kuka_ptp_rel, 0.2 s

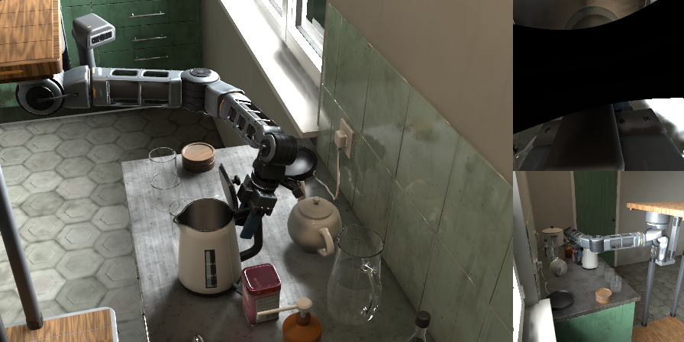R joints 3 86 86 74 -106 -95 97, 738 -409 132, -37 -2 -93, -6 100 0, 40. Torso joints 386. Camera 461 -1525 1114, 22 79 -58, 97 -26 1

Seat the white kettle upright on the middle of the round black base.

PTP_REL {A1 -0.21, A2 -0.34, A3 1.08, A4 1.03, A5 0.01, A6 1.30, A7 -0.45}
